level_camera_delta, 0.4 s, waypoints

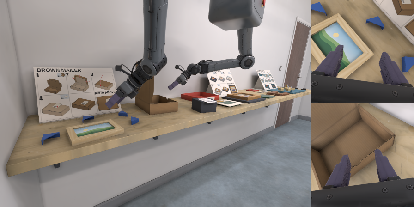R 111 144 1107, -77 64 -6, 3 12 99, 50. L -184 159 677, -71 69 14, 20 -1 98, 74. Base. Camera 1179, 0 23 97, 100 -2 0

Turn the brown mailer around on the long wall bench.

R398543573515444496500 L500500500 B500500500
